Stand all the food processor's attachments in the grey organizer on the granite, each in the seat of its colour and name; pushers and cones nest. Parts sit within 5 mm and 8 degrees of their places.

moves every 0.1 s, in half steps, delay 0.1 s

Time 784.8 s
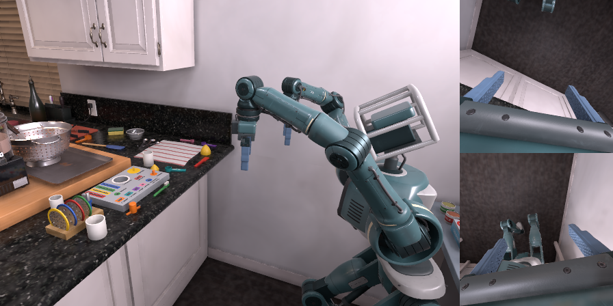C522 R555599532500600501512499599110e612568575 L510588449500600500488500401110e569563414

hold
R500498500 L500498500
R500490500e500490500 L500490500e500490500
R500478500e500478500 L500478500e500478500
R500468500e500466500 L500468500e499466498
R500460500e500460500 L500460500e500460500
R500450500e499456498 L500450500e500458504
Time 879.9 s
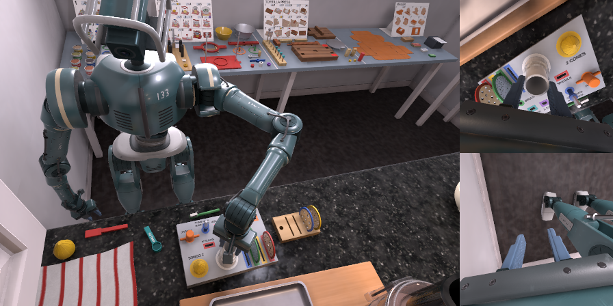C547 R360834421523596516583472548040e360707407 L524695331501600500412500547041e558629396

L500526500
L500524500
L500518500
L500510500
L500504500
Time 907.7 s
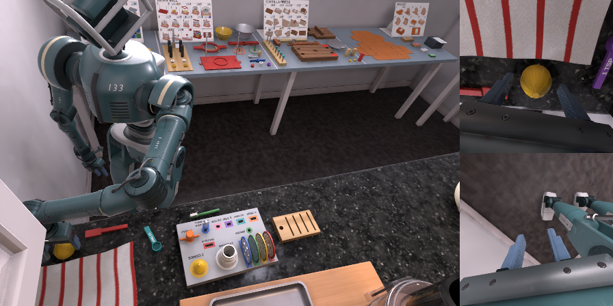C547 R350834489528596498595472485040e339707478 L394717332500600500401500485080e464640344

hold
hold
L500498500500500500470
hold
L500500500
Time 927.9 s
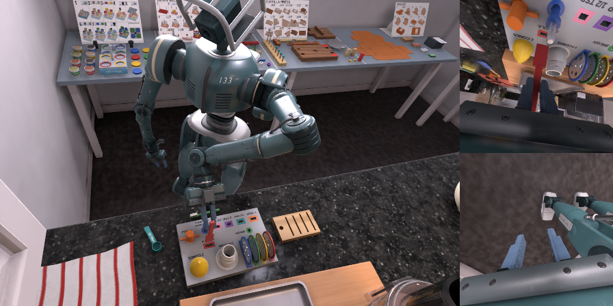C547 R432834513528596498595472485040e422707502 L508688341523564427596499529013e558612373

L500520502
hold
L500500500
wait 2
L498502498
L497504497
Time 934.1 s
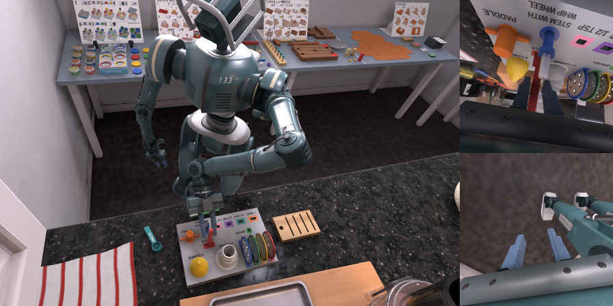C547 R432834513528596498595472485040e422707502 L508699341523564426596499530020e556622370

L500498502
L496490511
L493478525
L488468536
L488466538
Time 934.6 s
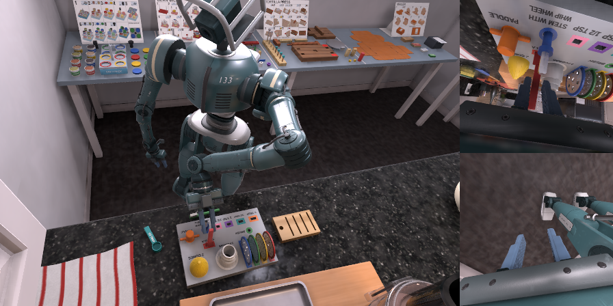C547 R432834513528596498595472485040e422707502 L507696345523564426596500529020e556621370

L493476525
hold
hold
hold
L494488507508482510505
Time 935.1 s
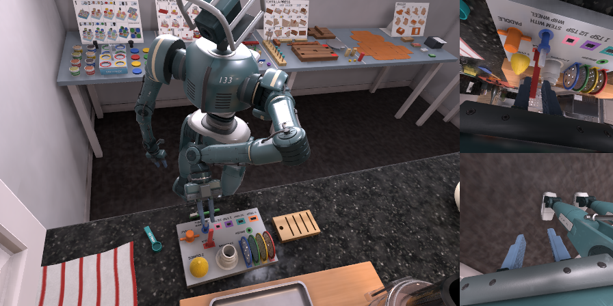C547 R432834513528596498595472485040e422707502 L505692349523564426596500530020e554619371

L489476514516462520500
L483478521517450524500
L478490526517446524500
L473498529516444520500
L471502529515442517500e463512500
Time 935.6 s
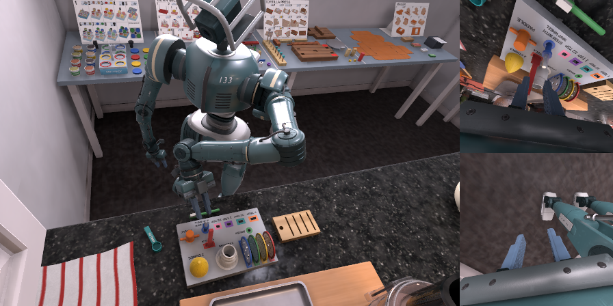C547 R432834513528596498595472485040e422707502 L502688354534578447577510563025e553620371

L471506531513440515500e456498505
L469508532514440513500e458502505
L469512532512440509500e458510505
L471520531511440506500e456508507
L473534529510440502500e458516507
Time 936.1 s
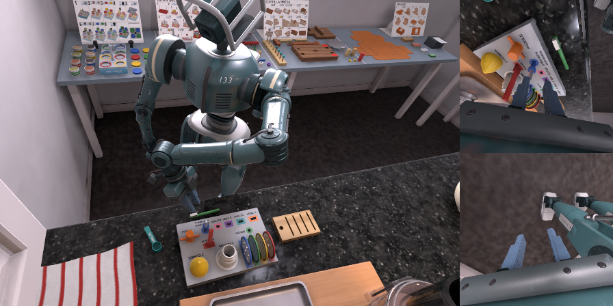C547 R432834513528596498595472485040e422707503 L494690362545587479531507595025e542622371

L476548528508442500500e458536505
L481562521507452497500
L489570514505464497500
L496566509502478498500
L499552504502488500500
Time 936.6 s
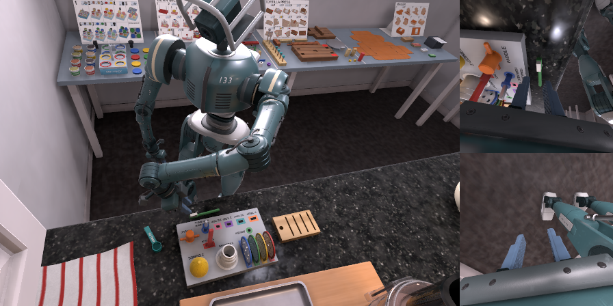C547 R432834513528596498595472485040e422707503 L489707368550587506487500599025e531634373

L500528500
hold
hold
L500500500
L502502500
L510514502
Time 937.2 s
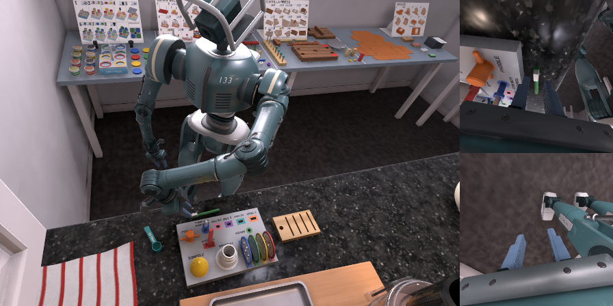C547 R432834513528596498595472485040e422707502 L489710368549587507485500599025e531636373

L518526502
L522534503500502498500
L522534503
L516528501
L512520501
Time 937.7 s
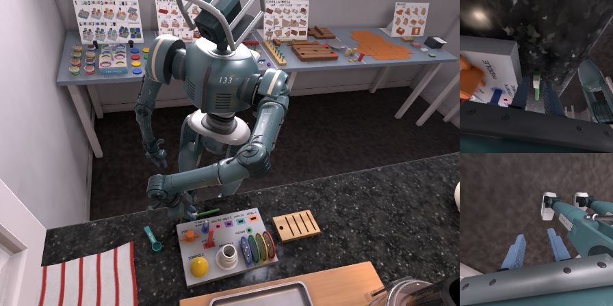C547 R432834513528596498595472485040e422707503 L493718368550586507486500599025e533639372

hold
hold
L500500500
L500500500500500502482
hold
hold
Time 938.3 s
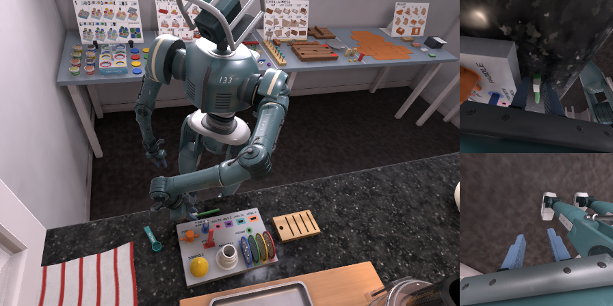C547 R432834513528596498595472485040e422707503 L495720369550587507486500599025e535640372

hold
hold
hold
L500500500500500498496
hold
L500500502500500500500
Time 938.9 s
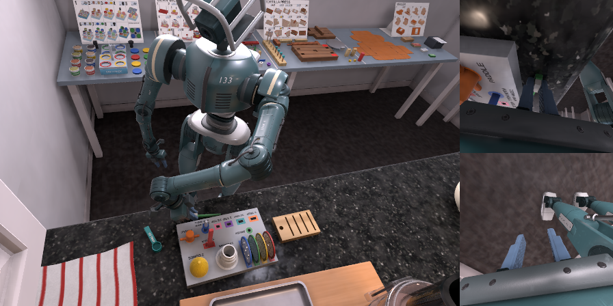C547 R432834513528596498595472485040e422707502 L495720368550587507486500599011e535640372

hold
L500500500
hold
hold
L500480500
L500456498498498500500
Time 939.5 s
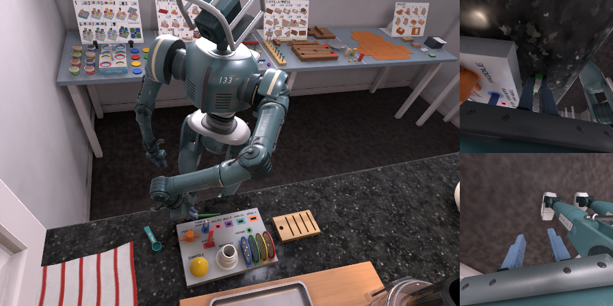C547 R432834513528596498595472485040e422707502 L495718369550587507486500599011e535640372

L498434498492494500500
L498420498488492499500
L499404494480488498500
L499394487474482498500
L496390483465476501500e504420511
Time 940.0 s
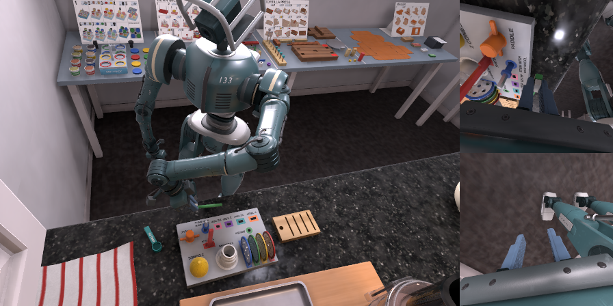C547 R432834513528596498595472485040e422707503 L494699367549587500479512597011e538629371

L494392478459472501500e497402522
L491398474454470505500e494406527
L488408469449468510500
L489422465448466512500
L487434465448466515500
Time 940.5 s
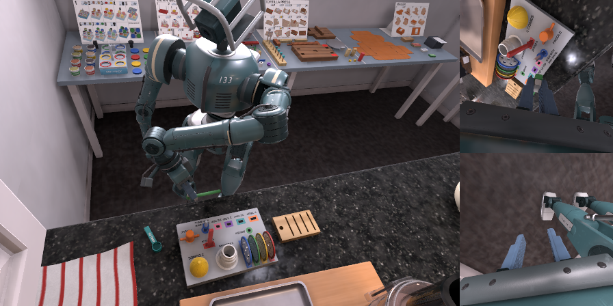C547 R432834513528596498595472485040e422707502 L492672361547585478453546575011e538607377

L487444465449468518500
L487452465449468520500
L488460463450468524500
L485466464449470526500
L485470464451472530500
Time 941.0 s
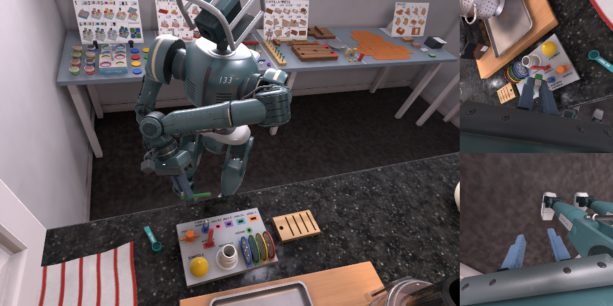C547 R432834513528596498595472485040e422707502 L489659351543577453426560531011e537598381

L487474466450474532500
L489480467454474535500
L486484468453476537500
L486486468455478539500
L487488473456480542500
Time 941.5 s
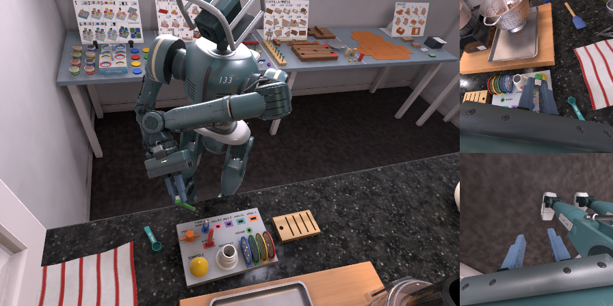C547 R432834513528596498595472485040e422707502 L485653343534563430408537489011e537594384

L490490478458482544500
L492494482460484543500
L496496489476490528500
hold
L500500500
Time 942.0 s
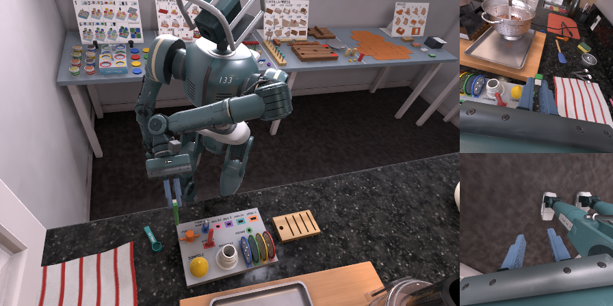C547 R432834513528596498595472485040e422707502 L483651338526549417404501471011e537594383

hold
L500500500500500500500
B498503500
B494508500
B488514500
B484520500
B480525500
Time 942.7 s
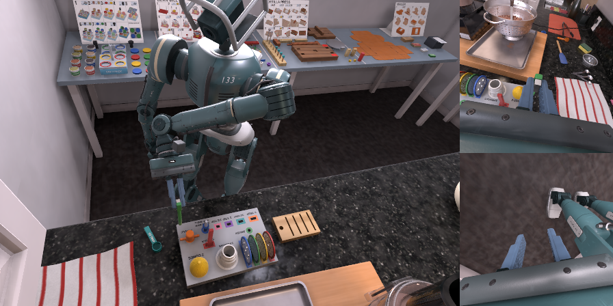C547 R436834514528596498595472485040e426707503 L486651339526549417404501470011e541594384

B477528500
B475532500
B473534499
B471536499
B470537500
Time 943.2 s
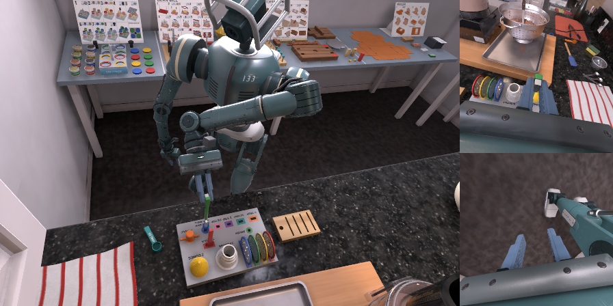C547 R455834519528596498595472485040e445707509 L505651344526549417404501471011e560594390

B470537500
B472536500
B473534500
B475531500
B478527500
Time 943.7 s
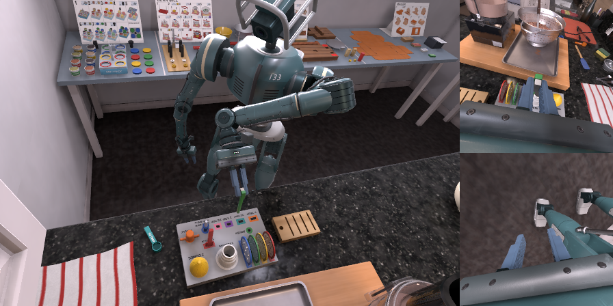C547 R479834526528596498595472485040e469707516 L529651351526549417404500471011e584594396

B482523500
B486518499
B490512499
B495506500
hold
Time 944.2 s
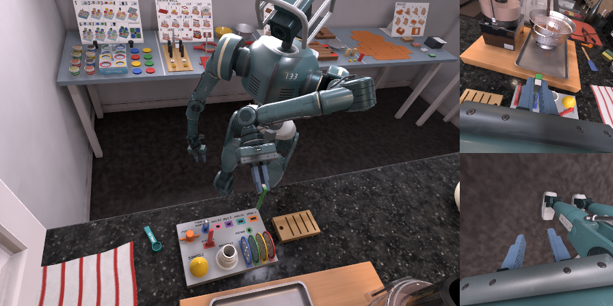C547 R493834530528596498595472485040e482707520 L543651355525549417404500471011e597594400

hold
hold
hold
hold
L501524496
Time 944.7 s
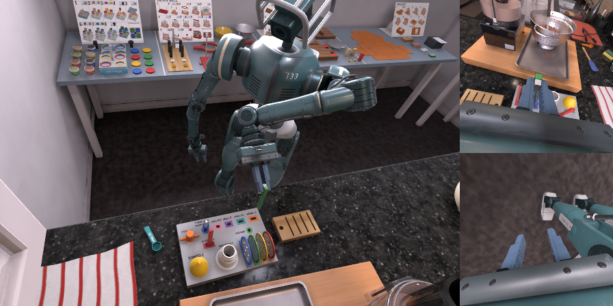C547 R493834530528596498595472485040e483707520 L543651355526549417404500471011e598594400

L502552492
L504578493
L503592497
L500596500
L500590502
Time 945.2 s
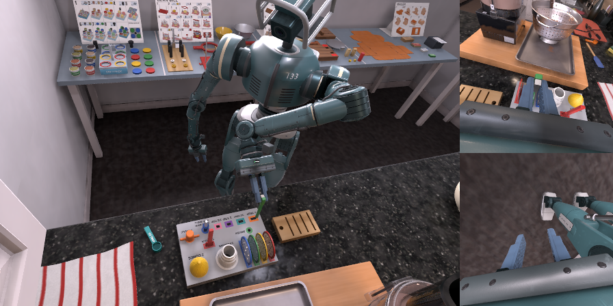C547 R493834530528596498595472485040e483707520 L544665354526549417404501471011e595602397

L500578502e477542491
L500566500e478534495
L500550500e487530495
L500534500e498530491
L500518502e504520493
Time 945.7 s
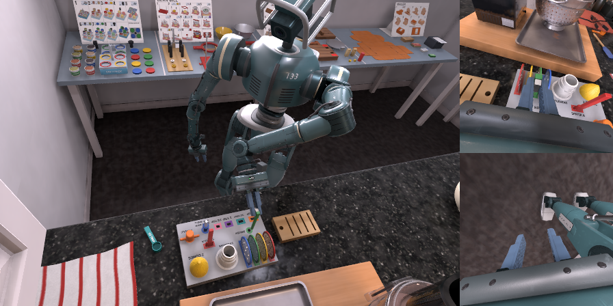C547 R493834530528596498595472485040e483707520 L544685354526549417404501471011e589613395

hold
hold
hold
L497502503
L494504507
L494506507
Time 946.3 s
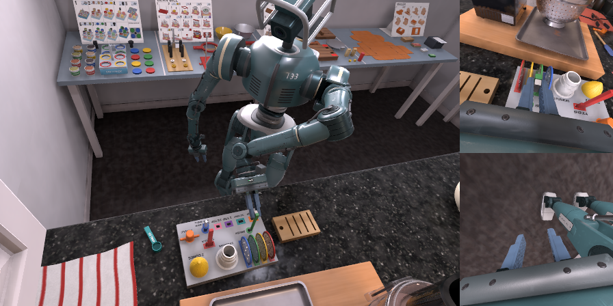C547 R493834530528596498595472485040e482707520 L544687354526549417404500471011e589616394

L497506503
hold
L500504500
hold
L500502500
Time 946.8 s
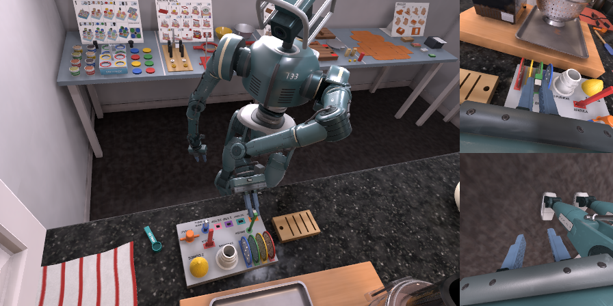C547 R493834530528596498595472485040e482707520 L543688355526549417404501471011e588617394

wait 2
L500502500
L500504500
L500504500
L500504500
L500506500
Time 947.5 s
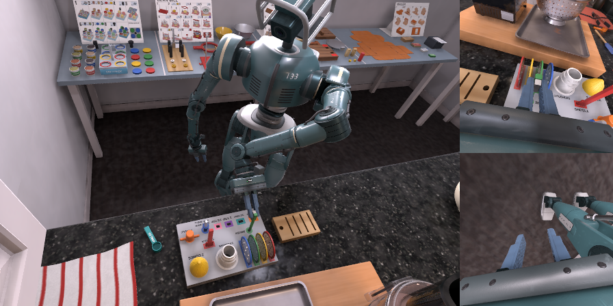C547 R493834530528596498595472485040e482707520 L543689355526549417404501471011e588617394

L500508500
L500508500
L500508500
hold
hold
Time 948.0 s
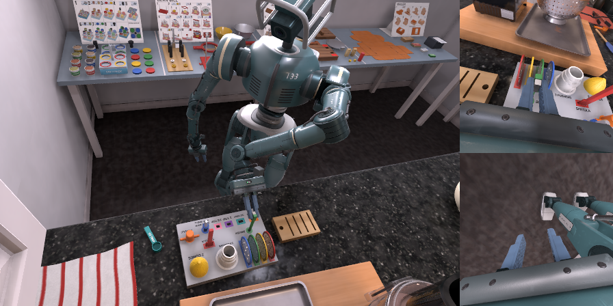C547 R493834530528596498595472485040e482707520 L543691355526549417404501471011e587619394

hold
L500506502
L500512500
L500516500
L498516500e503520495
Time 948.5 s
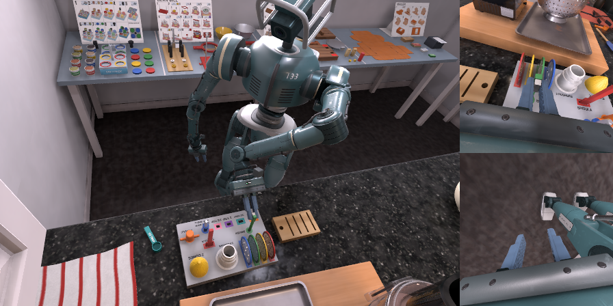C547 R493834530528596498595472485040e482707520 L543693355526549417404501471011e587620394

L498512500e506522493
L500508500e512518492
hold
L500502502
hold
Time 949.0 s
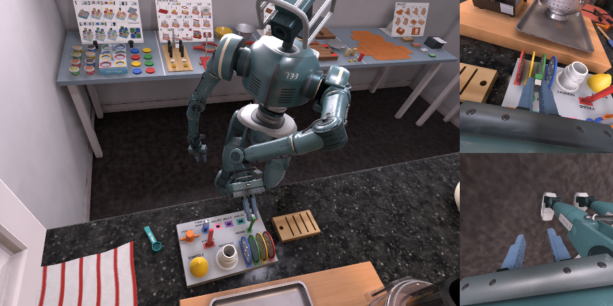C547 R493834530528596498595472485040e483707520 L543695355526549417404501471011e588624392

hold
L500500500500500500510
L500500500500500500507
hold
hold
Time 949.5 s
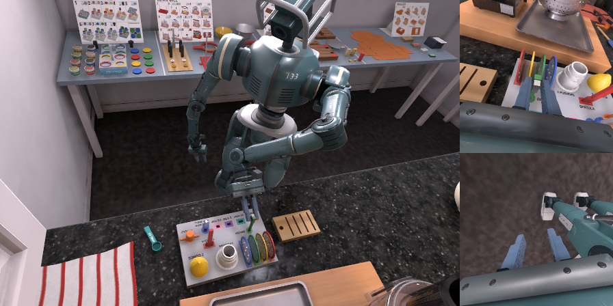C547 R493834530528596498595472485040e483707520 L543695355526549417404501471018e588624392

L500500502
L497492514
L492484527
L488476538
L487474542
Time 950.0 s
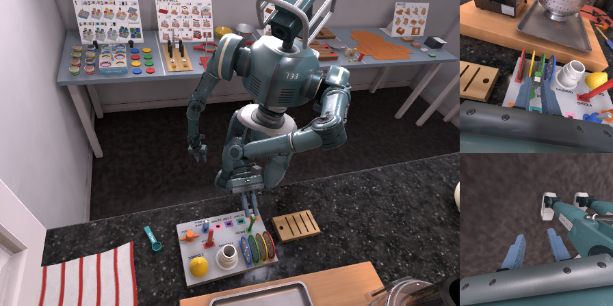C547 R493834530528596498595472485040e483707520 L541693360526549417404500471018e587623393

L492482529
hold
hold
hold
hold
hold
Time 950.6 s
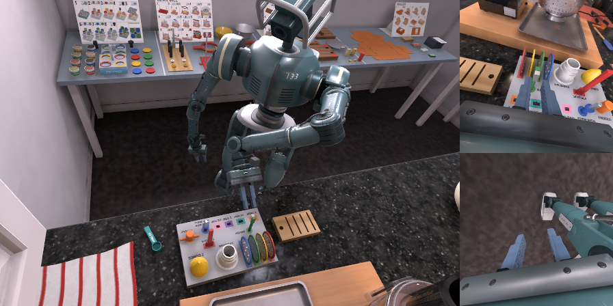C547 R493834530528596498595472485040e483707520 L540690364526549417404501471018e586621394

L514484493510496521521
L530468484522492540500
L553466470528488551500
L567476463531486554500
L577484457534484552500e663494494
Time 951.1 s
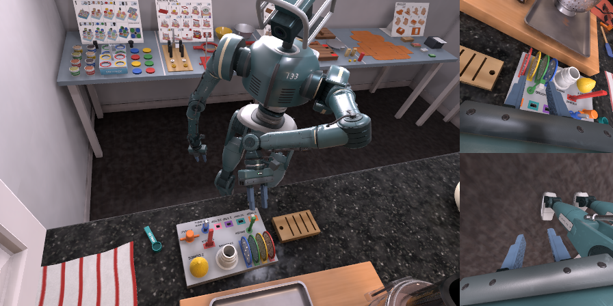C547 R493834530528596498595472485040e483707520 L548685360514567427409479463039e603617389

L584488452534482550500e661504510
L588490451535480546500
L589492449538478543500
L589494449541476539500
L588496451541474537500
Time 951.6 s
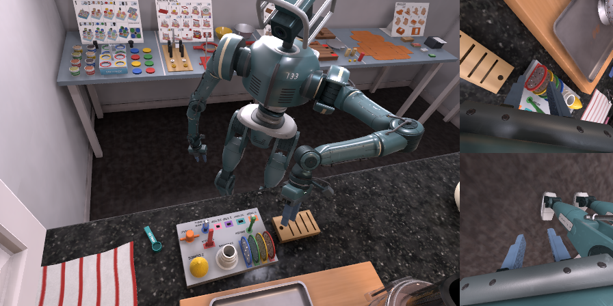C547 R493834530528596498595472485040e483707520 L571683347491588453432460438039e643620392

L590496452543474536500
L590498452546474532500
L585496455549474529500
L578498459552472525500
L564498469552472523500
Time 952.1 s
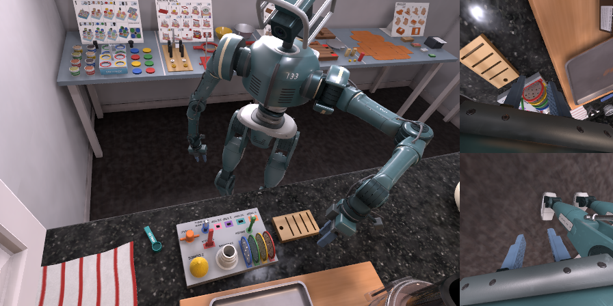C547 R493834530528596498595472485040e483707520 L594682335470595488461476411039e659627399

L546498477551474519500
L525498487532484511500
hold
hold
hold
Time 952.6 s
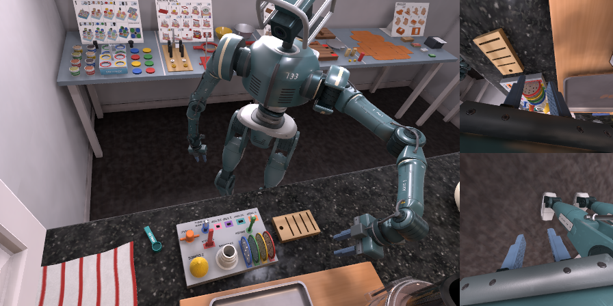C547 R493834530528596498595472485040e483707520 L603681331459591510477500403039e653630395

L500500500500500500500
B502499494
B504497483
B507496469
B509494457
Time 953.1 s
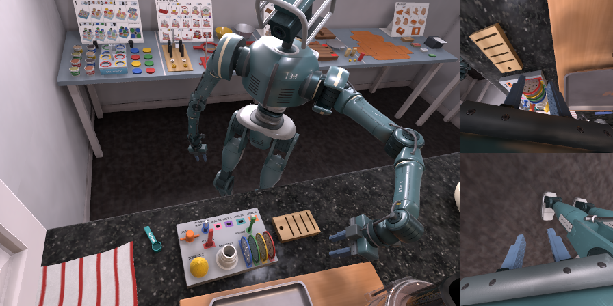C547 R493834532528596497594472482040e483707521 L596681330459590511474500404039e650630393

B512493447
B514491438
B515490431
B516489425
B517489422
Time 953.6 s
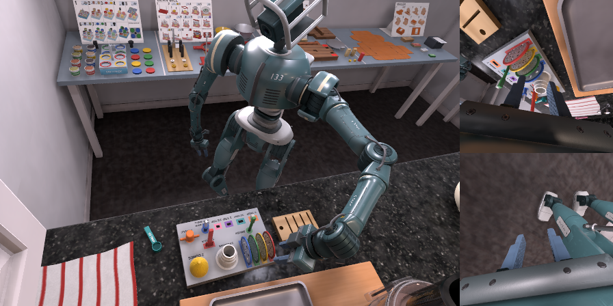C547 R496834545526596490587472460040e483707537 L546681323463591521451500413039e613630371

B517489420
B517489422
B516489425
B515490430
B514491437
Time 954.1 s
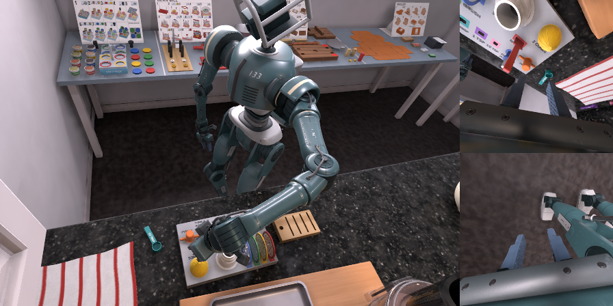C547 R503834558522596483572472437040e489707554 L490681331471591530428500430039e567630359

B512493446
B510494457
B507496468
B504497482
L502500498
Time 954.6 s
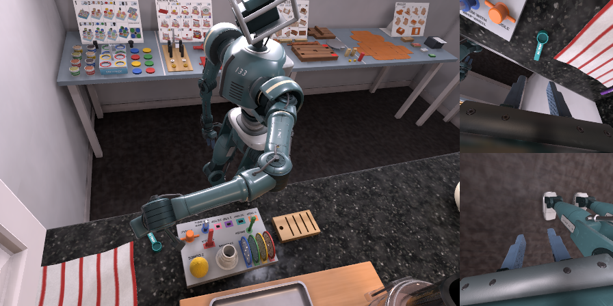C547 R508834564520596480563472427040e493707562 L462681341475591534419500441039e542630357

hold
hold
hold
hold
L502524500
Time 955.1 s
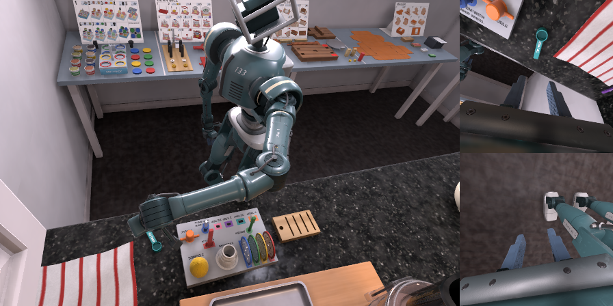C547 R508834564520596480563472427040e493707562 L462681341475591534419500441039e542630357

L506552501
L506576499
L502586498
L500584500500502500500
L500576500
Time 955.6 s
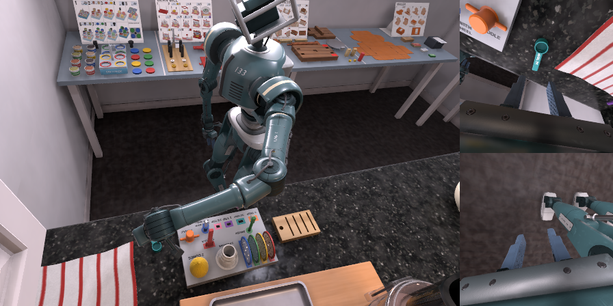C547 R508834564520596480563472427040e493707562 L463698341475591534419500441039e542636357

L500564500
L500550500
L500528500
hold
hold
